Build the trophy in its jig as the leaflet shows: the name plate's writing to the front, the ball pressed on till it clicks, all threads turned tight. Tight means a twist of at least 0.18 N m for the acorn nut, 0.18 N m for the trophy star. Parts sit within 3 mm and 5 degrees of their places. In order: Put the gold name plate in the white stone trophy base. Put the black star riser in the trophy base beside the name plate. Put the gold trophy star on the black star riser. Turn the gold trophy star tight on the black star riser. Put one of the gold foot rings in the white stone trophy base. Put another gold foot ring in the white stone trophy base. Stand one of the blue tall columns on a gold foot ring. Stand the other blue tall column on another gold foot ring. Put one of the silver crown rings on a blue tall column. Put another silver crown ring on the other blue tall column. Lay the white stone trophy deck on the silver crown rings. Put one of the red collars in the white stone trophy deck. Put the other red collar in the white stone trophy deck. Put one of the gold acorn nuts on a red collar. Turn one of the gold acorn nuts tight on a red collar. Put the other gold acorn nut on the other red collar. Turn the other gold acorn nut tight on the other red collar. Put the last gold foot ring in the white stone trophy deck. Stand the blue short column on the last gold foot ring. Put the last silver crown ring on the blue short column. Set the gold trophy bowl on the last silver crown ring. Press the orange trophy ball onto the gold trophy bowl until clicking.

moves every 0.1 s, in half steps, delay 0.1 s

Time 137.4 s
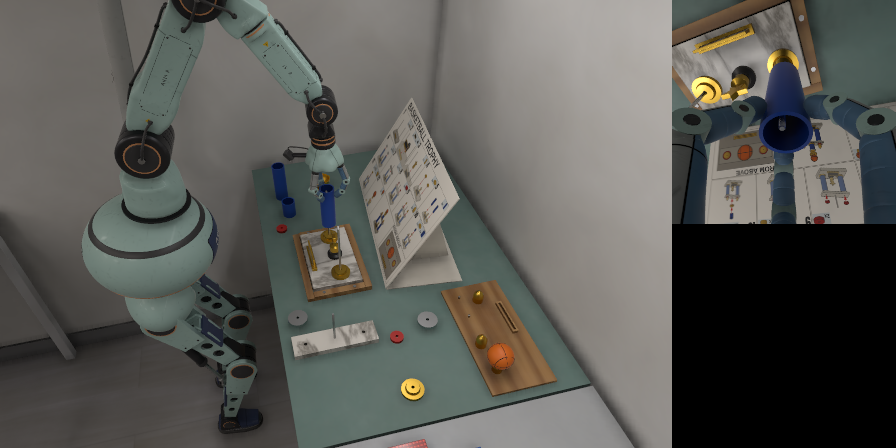C542 R484706511500600500559500581035t500476646i523513646m478513646e431575505

hold
R499502498i490495496
R497520499t500508497m510494496
R497536499
R499538498
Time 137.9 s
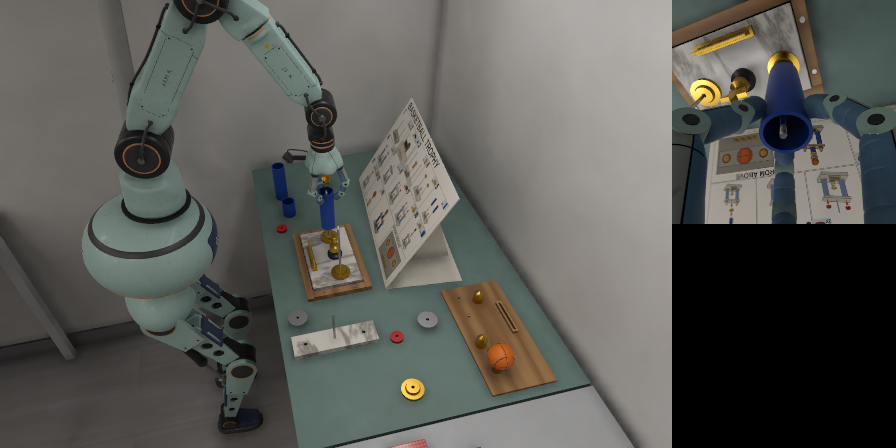C542 R484709511500600500559500581035t500476646i523513646m478513647e432576505

R499532498
R497520499
hold
hold
hold
hold
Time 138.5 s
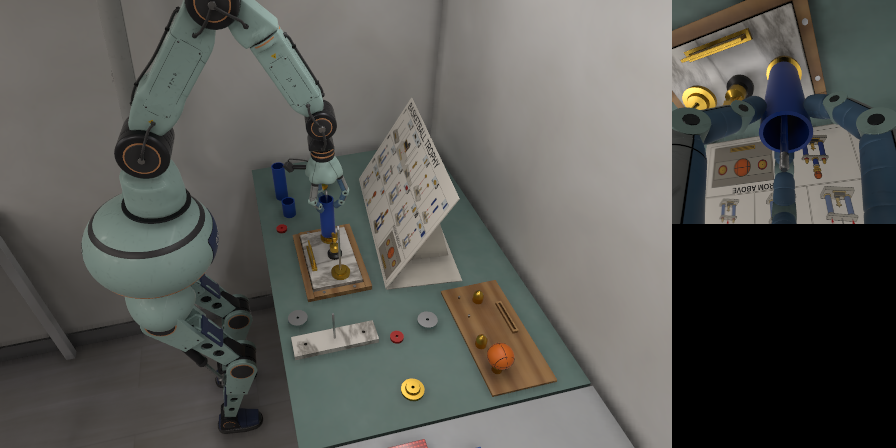C542 R484715510500600500559500581035t500476646i523513646m478513647e437579505

hold
R500502500
R500506500
R500510500
R500510500
R502510499
R500510500
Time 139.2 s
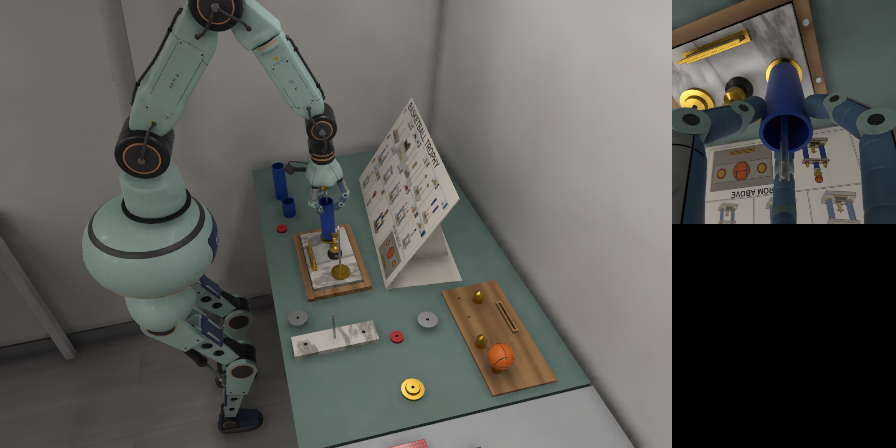C542 R484717510500600500559500581035t500476646i523513646m478513646e439580505

R500508500
R500506500500498500500
R500500500500500500500t500510496i488494495m512492494
Rt500511496i487494495m513492494
hold
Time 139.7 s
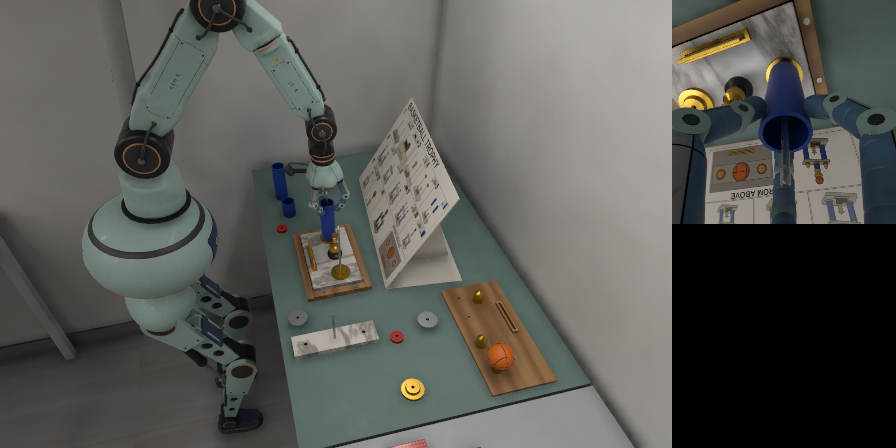C542 R484718510500600500559500581035t500476646i523513646m478513646e439581505

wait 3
Rt500509497i488494496m512493495
Rt500504498i495497498m506497498
R500500500500498500500t500499500i501500500m499500500
Rt500497500i502501500m498501500
Rt500496500i504502500m496502500
Rt500494500i505503500m496503500
Ri504502500
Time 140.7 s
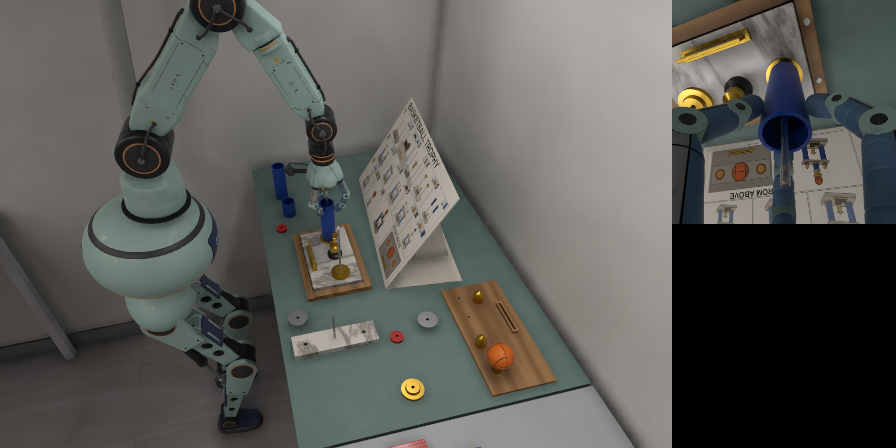C542 R484718510500600500558500581040t500473647i525514646m476514647e439581506

Ri501501500
hold
hold
R500482500t500497500i502501500m498501500
R500460500
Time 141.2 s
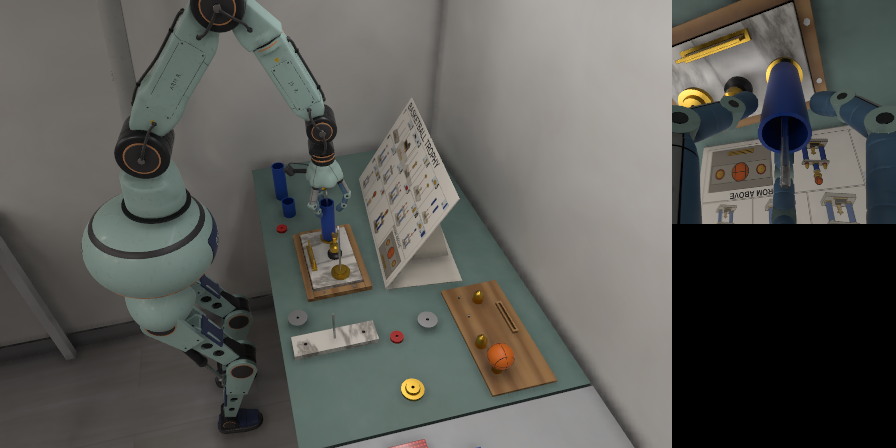C542 R484717510500600500558500581048t500468647i528516646m472516647e439581506

R500436500t500498500m498501500
R498424501
R496426505500502500500
R490438514
R476458533
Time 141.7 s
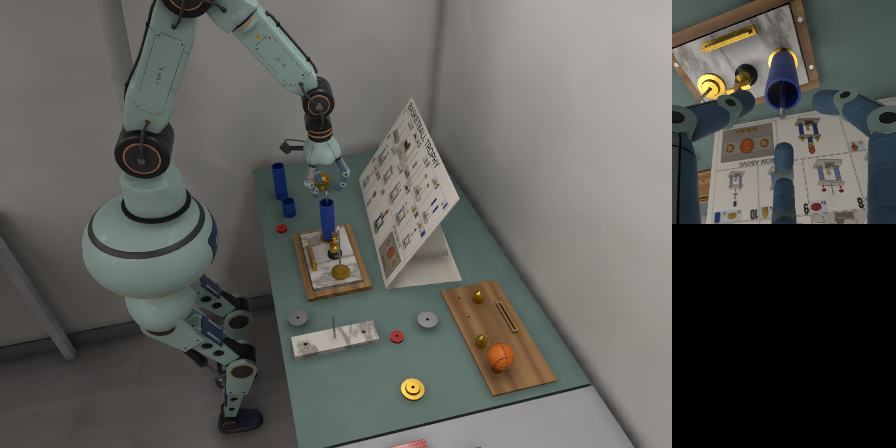C542 R483699511500600500559500581053t500465647i530517646m470517647e427573504

R464474554501504502500
R451496574501506502500
R440512589500508500500
R435524593500508500500
R437530592501508502500
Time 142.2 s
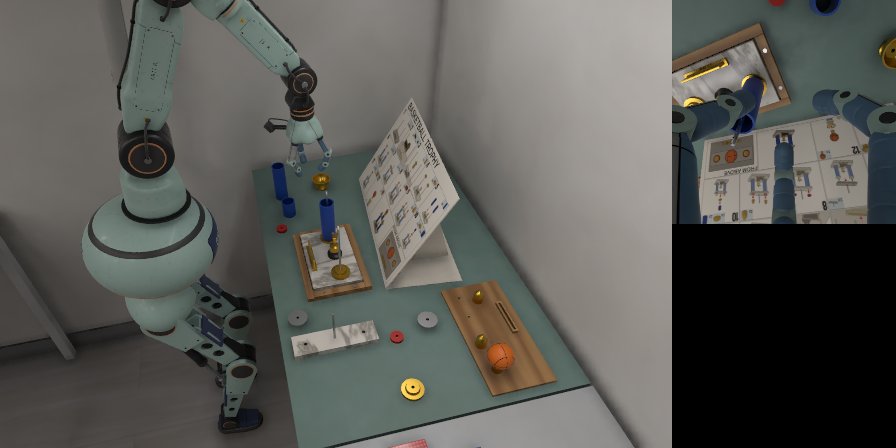C542 R471697530501600499563500578053t500465647i530517646m470517647e417569508

R437536592501510502500
R435540590503510501500
R439542588503508501500
R445540579501506502500
R454536568501506502500
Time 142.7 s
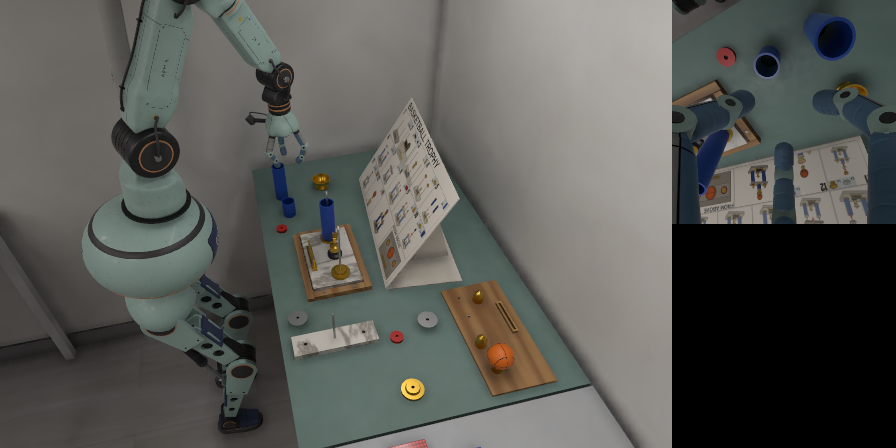C542 R454707554500600499569501573053t500465647i530517646m470517647e418571519

R461530556
R470524542503502501500
R480516528
R490508514
R496502505
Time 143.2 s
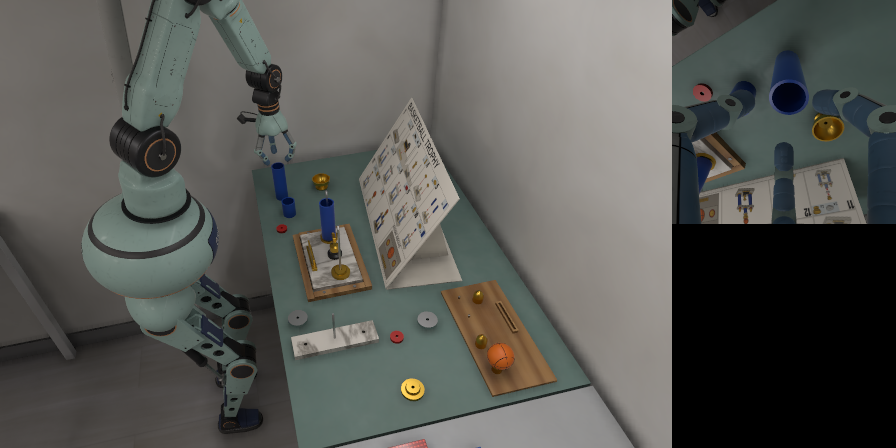C542 R446713566500600499571500571053t500465647i530517646m470517647e420575530

hold
hold
R501520502501500502500
R502538503
R504548502
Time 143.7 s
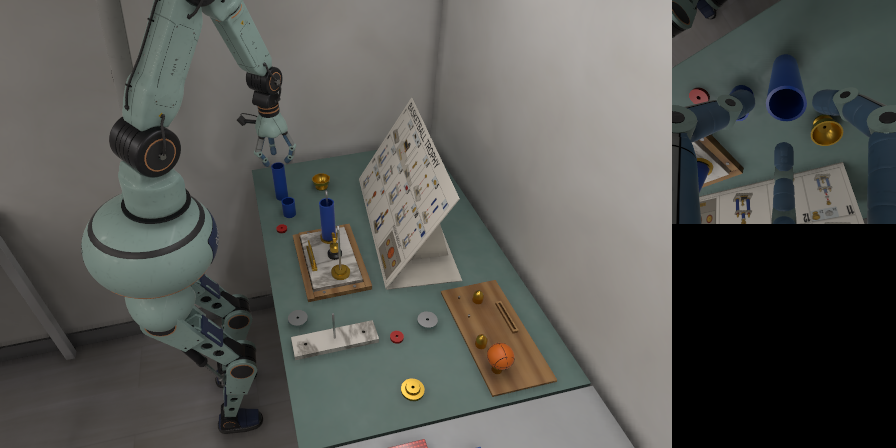C542 R445716566499600500571500571053t500465647i530517646m470517647e421576531

R501546502
R500538500
R500524500
R500512500
hold
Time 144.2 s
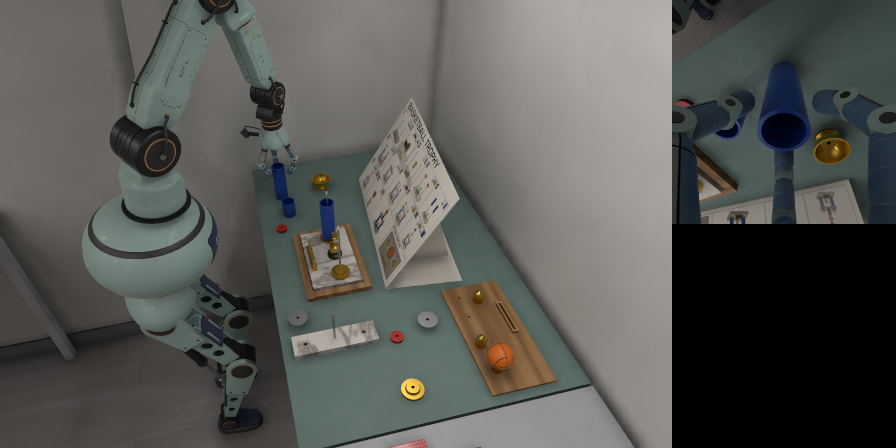C542 R446726566499600500571501571053t500465647i530517646m470517647e427583538

hold
Rt500505500i496498500m505497500
hold
Rt500505500
Rt500505500i496498500m505497500
Rt500505500i496498500m505497500
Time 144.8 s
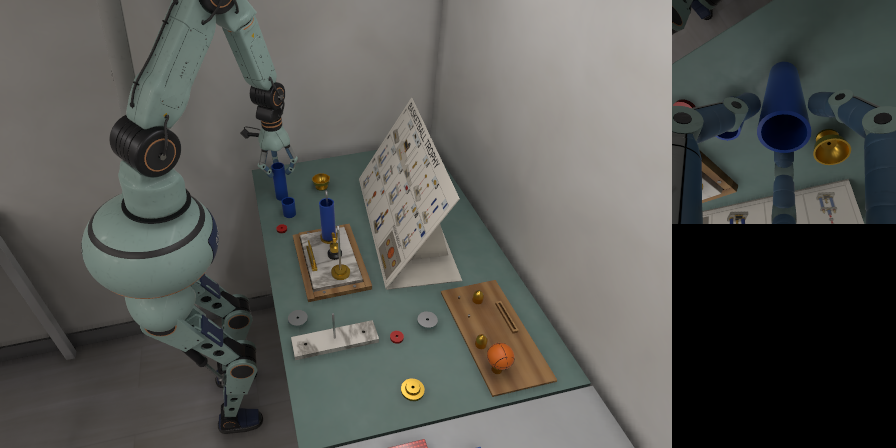C542 R446726566499600500571500571043t500471647i526515646m475515647e427583538

Rt500505500
Rt500502500i496498500m502499500
Rt500502499i497499499m504498498
Rt500506497i492495497m509494496
Rt500510496i489493495m513492494
Rt500508497i491495496m510494496
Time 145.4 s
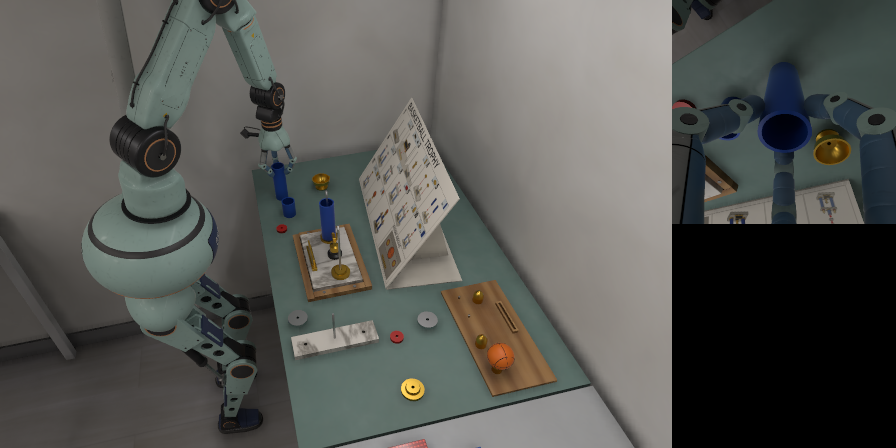C542 R446726566499600500571500571036t500475646i523513646m478513647e427583538

hold
hold
R500484500
R501464497
R508442483
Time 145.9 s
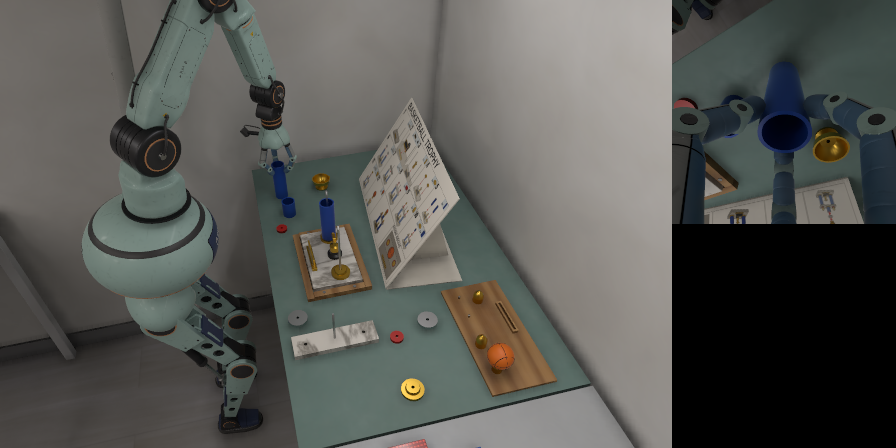C542 R446723566499600500571500571035t500475646i523513646m478512646e427582537

R516428467500502500500
R528420449500504500500
R538414431500506500500t500509497i489494496m512493495
R541418419498506501500t500510496i488493495m513492494
R543424415498506501500i487493495m514492494
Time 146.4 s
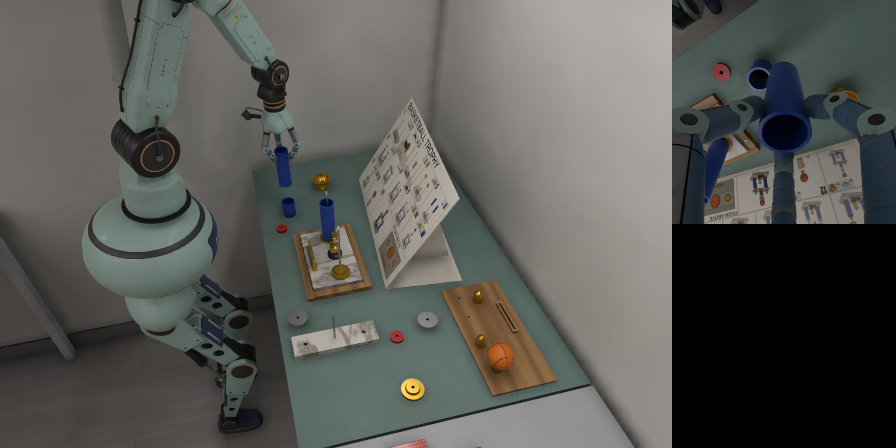C542 R453702553500600501573500568035t500475646i523513646m479512646e417571519

R547428412498508501500t500510496
R549430409497508499500
R549434406497508499500
R551438405497508499500
R552440402497508499500
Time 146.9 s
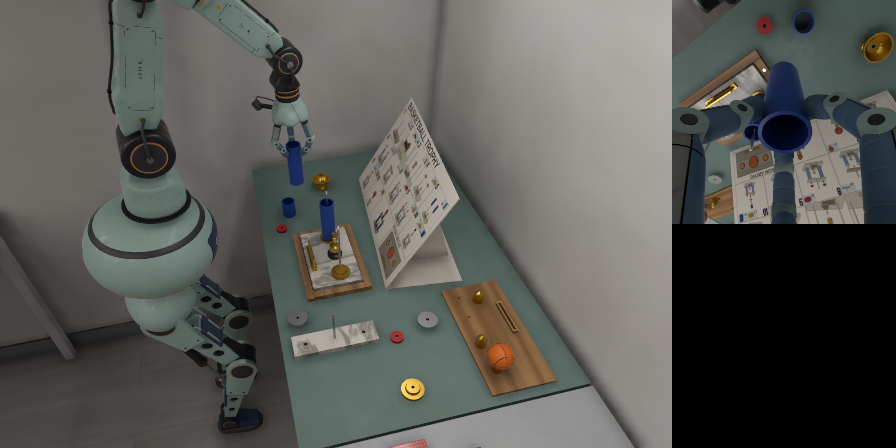C542 R465683529499600502577500563035t500475646i523513646m479512646e405565504

R551446405497508499500
R555448400497510499500
R555452397497508499500
R556460394497508499500
R554472395497508499500
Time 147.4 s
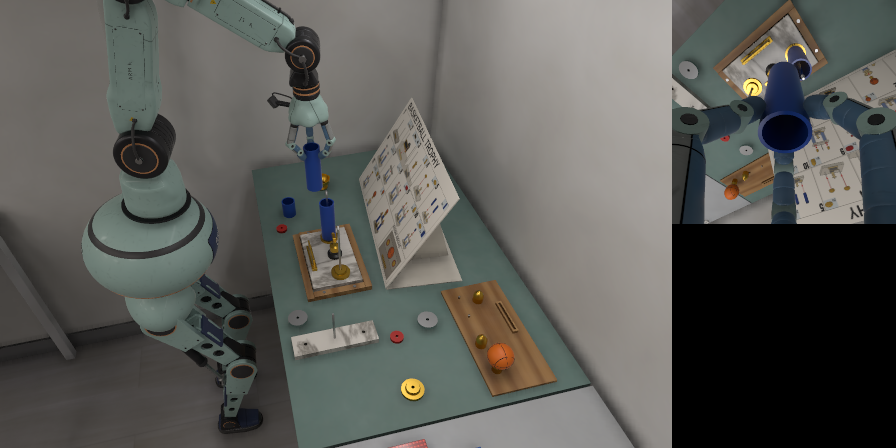C542 R479669502499600502582499557034t500475646i523513646m479512646e403564500

R551486400497506499500
R546504411496504501500
R538528428497504499500
R528550449
R514576474
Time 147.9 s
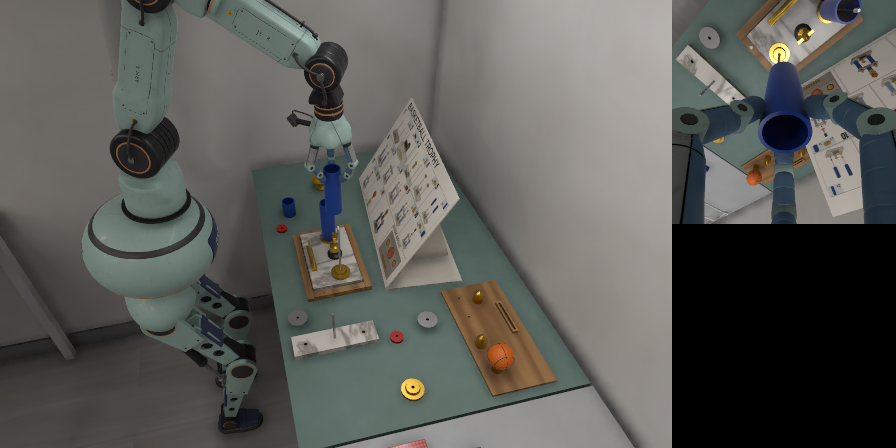C542 R491670478499600501585500553034t500475646i523513646m479512646e414567496

R505600489
R501606497
R500604500
R500588500
R498570501
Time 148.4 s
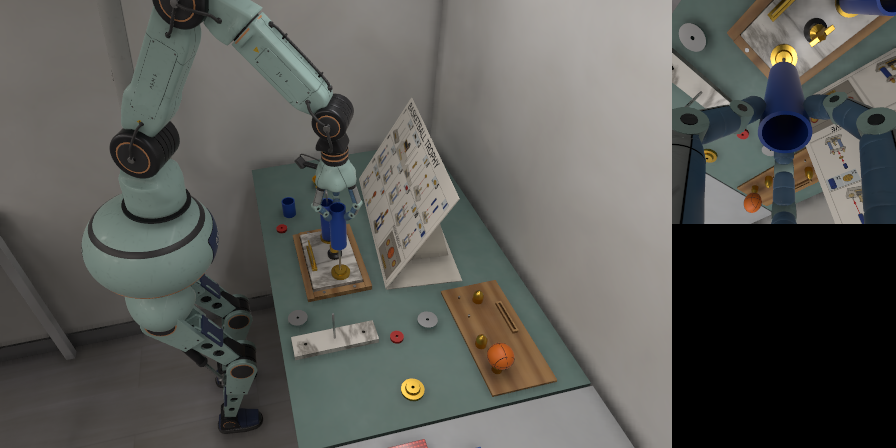C542 R492696476499600501585500553034t500475646i523513646m479512646e429574492

R498550501
R500534500
R500518500t500508497i489494495m512493495
Rt500506498i491496496m509495496
hold
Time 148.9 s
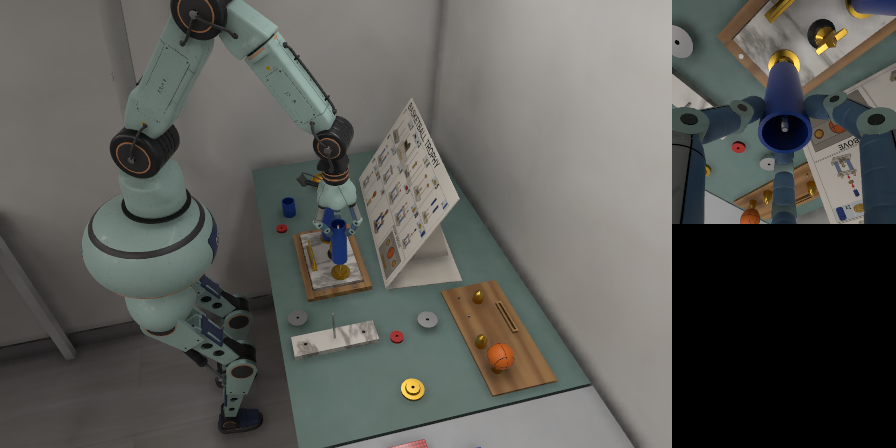C542 R492706476500600501585500553035t500475646i523513646m479512646e437578491

hold
R500520500t500507498
R499538503
R499540503498500501500
R499532503
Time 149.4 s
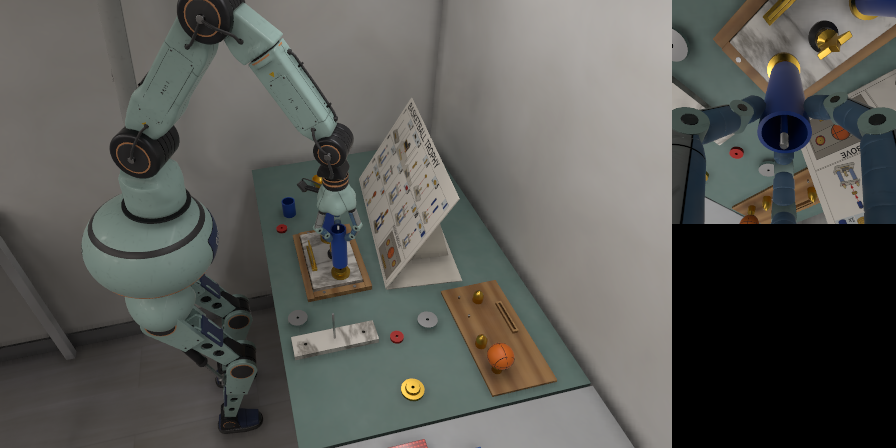C542 R492712476499600500585500553035t500475646i523513646m478512646e439580490

R498518501
hold
hold
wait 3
R500502500
R500506500
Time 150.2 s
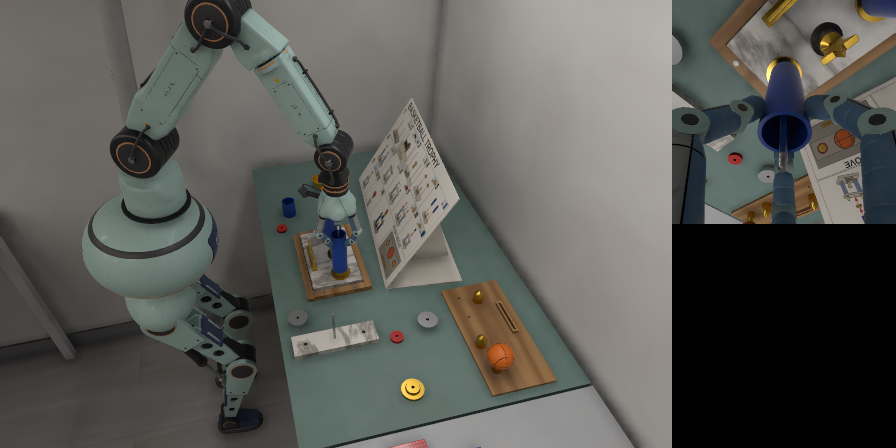C542 R491715477499600500585501553035t500475646i523513646m478512646e442582490

R500510500
R500510500
R500510500
R500510500
R500508500
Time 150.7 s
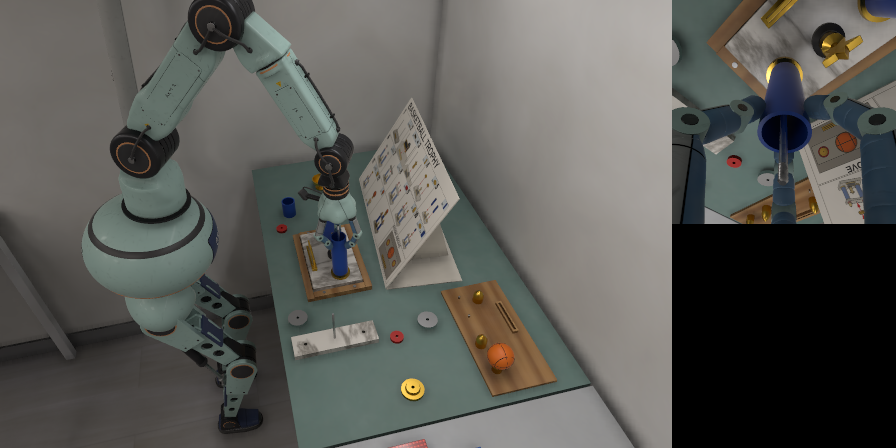C542 R491717477499600500585501553035t500475646i523513646m478512646e444584490

R500506500i491495497m511494496
R500500500t500509497i489494496m512494495
Ri489493496m513493495
hold
hold
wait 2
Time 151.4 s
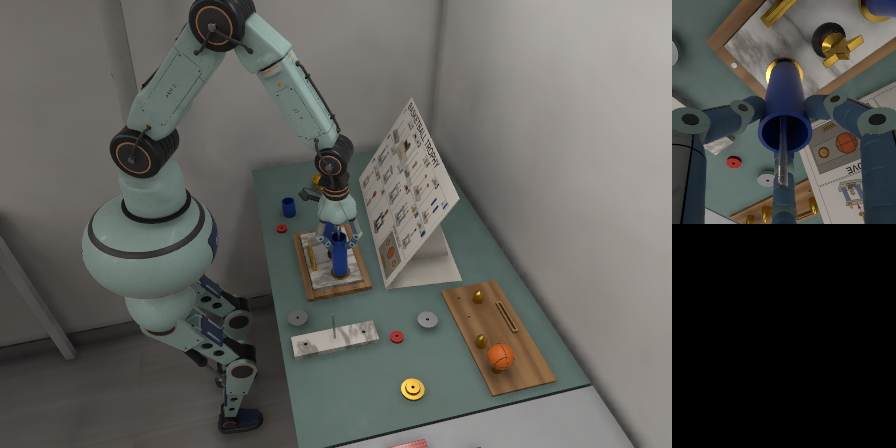C542 R491718477499600500585501553036t500475646i523514646m478513647e444584490

Rt500506498i492496497m509495497
Rt500502499i497499499m503499499
R500500500t500499500i501501500m499501500
Rt500496500i503501500m497502500
Rt500495500i504502500m496502500
hold
Rt500497500i501501500m497502500
Rt500498500m498501500
Ri500500501
Ri501500501
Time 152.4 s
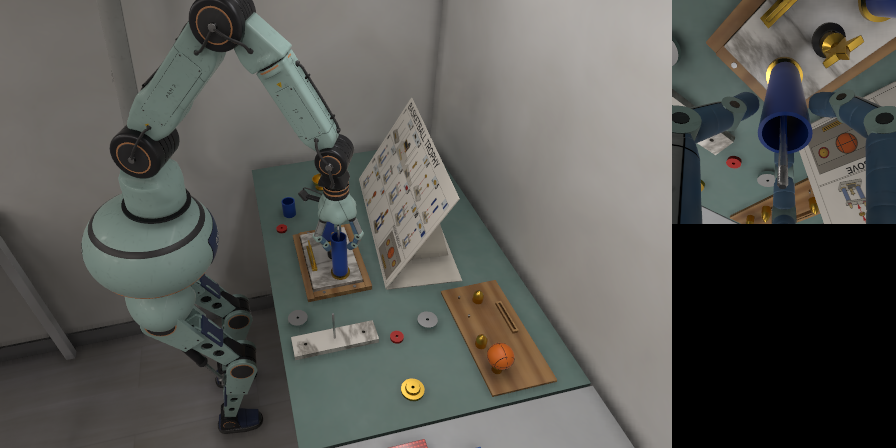C542 R491718477499600500585501553047t500468646i527516647m473516647e444584490

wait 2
R500480500t500494500i505503500m494503500
R500456500
R500432500
R499420498t500498500
R495426493i501501500
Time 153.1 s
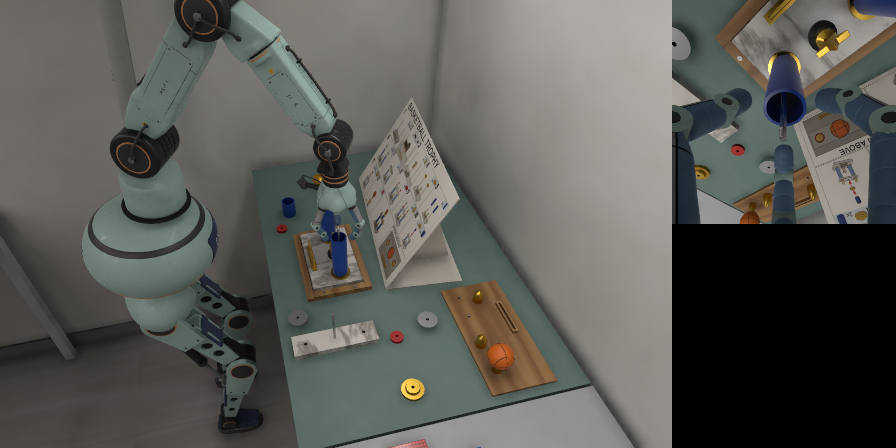C542 R491706477500600500585501553059t500463646i532518647m467519647e438579491

R491444487500500500500
R479474473
R465500456
R454530439500498500500
R447556430500496500500
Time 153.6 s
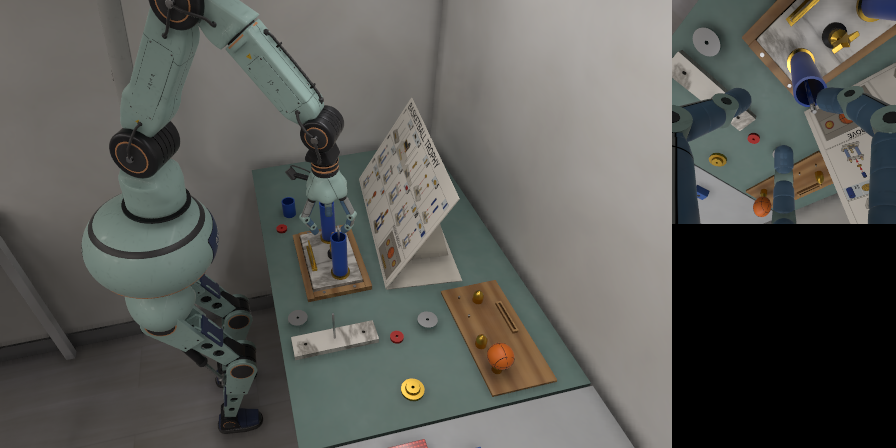C542 R485698469500600500585500553060t500462647i533519647m467519647e428573490

R443574427
R443582427498496501500
R446584435
R453584442499496498500
R462578451
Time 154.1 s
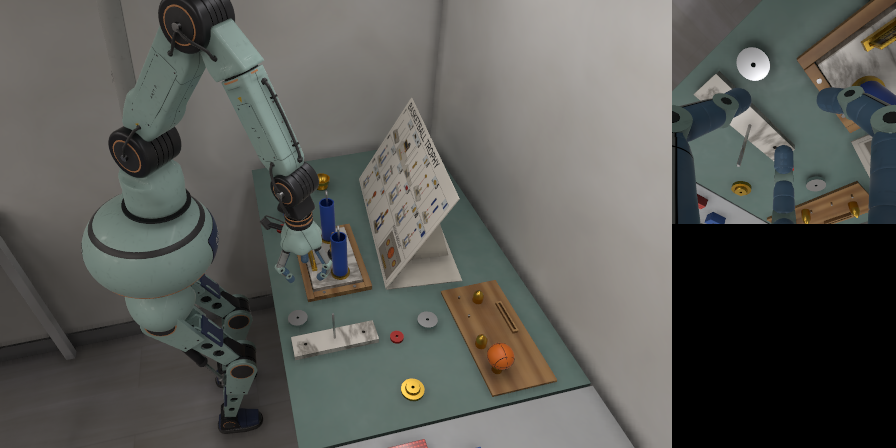C542 R470719450500600501583500556060t500462647i533519647m467519647e435580478

R471566464
R481552479
R489538488498500501500
R495520493
hold
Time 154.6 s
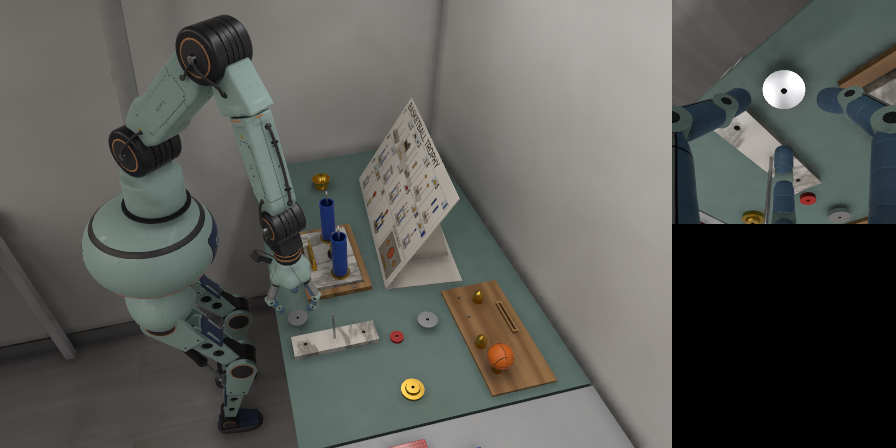C542 R465734443500600500582500557060t500462647i533519647m467519647e443590466

hold
hold
R501522502
R502544503
R502554503
R501554502
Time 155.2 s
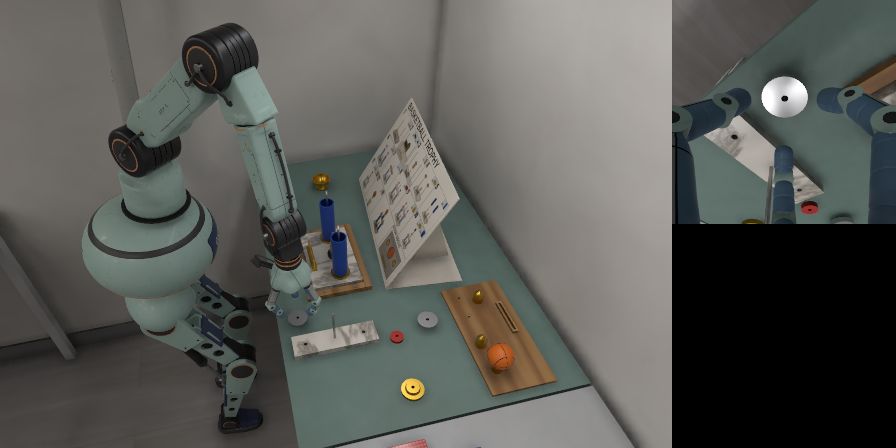C542 R465739443500600500582500557060t500462647i533519647m467519647e446594464

R500542500
R500528500
R500514500
R500504500
hold
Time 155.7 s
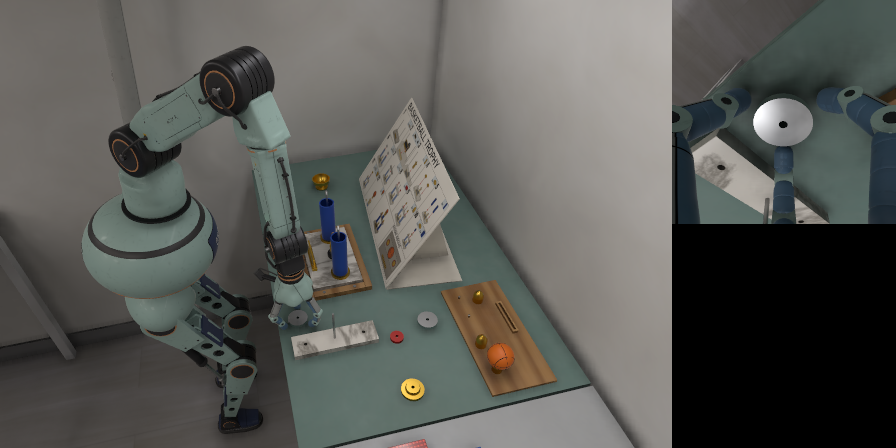C542 R465749443500600500582500557060t500462647i533519647m467519647e452602461

Rt500505500i495497500m505498500
hold
Rt500505500m505497500
Rt500505500i495497500m504497500
Rt500505500i495497500m504497500
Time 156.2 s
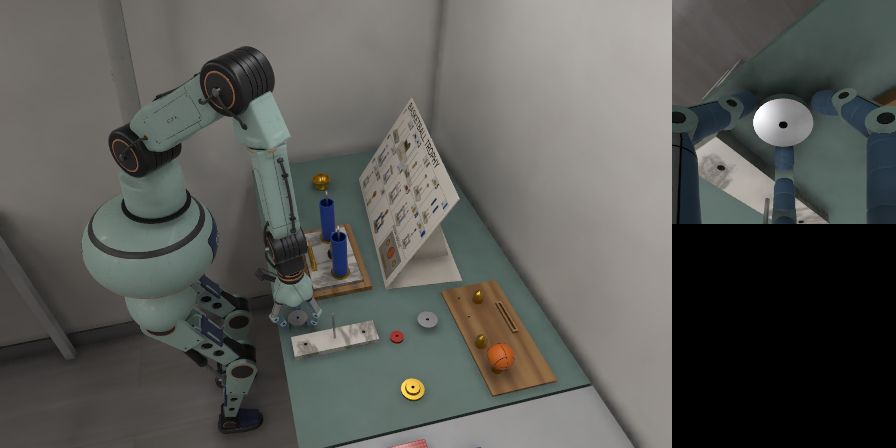C542 R465749443500600500582500557050t500467646i528516647m471517647e452602461

Rt500505500i495497500m504497500
Rt500501500i499499500m501500500
Rt500504499i494497498m506497498
Rt500508497i489493495m511494495
Rt500511496i485491494m515491494
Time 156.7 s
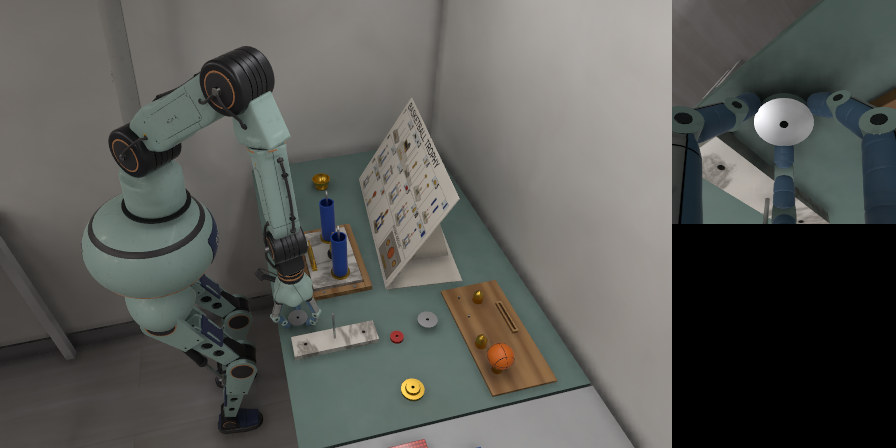C542 R465749443500600500582500557044t500470647i525515647m474515647e452602461

Rt500511496i486492494
Rm513492495
hold
hold
R500480500
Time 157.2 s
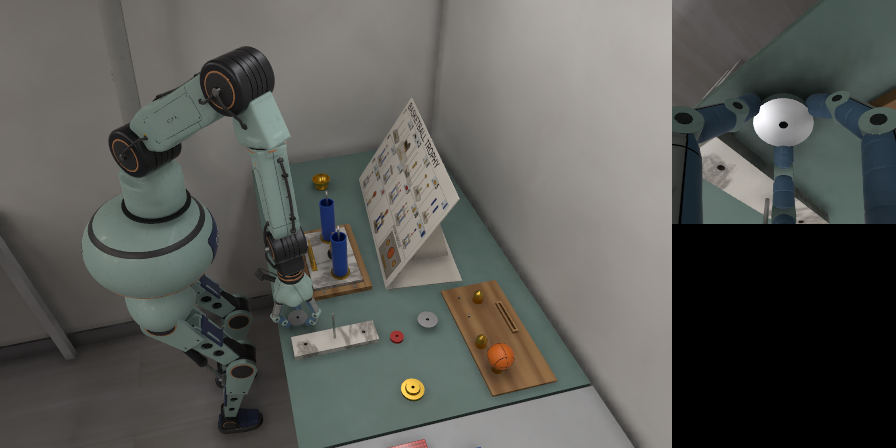C542 R465749443500600500582500557042t500471646i524514646m474514646e452602461

R501456502
R506430505
R511412512
R520400523
R530396533500502500500
